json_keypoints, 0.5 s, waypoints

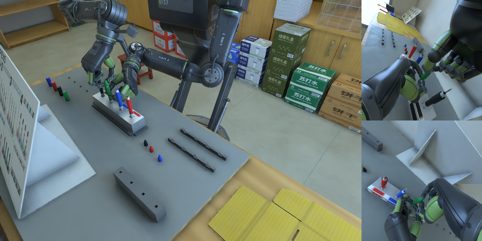R 507 -6 943, -4 0 -100, 99 -15 -4, 1, tips 17 35 106, 19 55 108, 7 45 62, -10 43 56, -22 42 51. L 511 -2 897, 88 -27 -39, -29 -96 0, 0, tips 18 -36 105, 21 -56 108, 6 -46 62, -10 -43 56, -22 -42 50. Base. Camera 917 565 1361, -62 -42 -66, -54 84 -3
{"right": {"points": [512.6, -6.0, 1062.6, 497.2, -4.4, 943.1, 517.5, -7.6, 942.2], "thumb": [16.5, 34.6, 105.9], "index": [18.7, 55.2, 107.6], "middle": [6.7, 45.0, 62.4], "ring": [-9.9, 43.1, 55.9], "little": [-21.7, 42.0, 51.0]}, "left": {"points": [405.1, 30.9, 943.5, 507.6, -11.3, 896.6, 513.5, 7.9, 896.5], "thumb": [18.3, -36.0, 105.4], "index": [21.1, -56.5, 108.1], "middle": [6.2, -45.6, 62.1], "ring": [-10.5, -43.2, 55.6], "little": [-22.4, -41.9, 50.4]}, "base": [0.0, 0.0, 0.000]}

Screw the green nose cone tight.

{"right": {"points": [512.6, -6.6, 1062.4, 497.5, -4.8, 943.0, 517.3, -8.0, 942.1], "thumb": [18.5, 40.7, 102.1], "index": [20.1, 47.2, 103.3], "middle": [6.7, 44.5, 62.8], "ring": [-10.1, 43.4, 55.7], "little": [-21.1, 41.2, 51.8]}, "left": {"points": [404.9, 28.6, 944.2, 507.4, -13.6, 897.2, 513.3, 5.6, 897.2], "thumb": [18.5, -44.8, 101.0], "index": [20.9, -43.6, 100.0], "middle": [6.2, -45.2, 62.5], "ring": [-10.6, -43.3, 55.5], "little": [-22.0, -41.9, 50.3]}, "base": [0.0, -0.2, 0.000]}
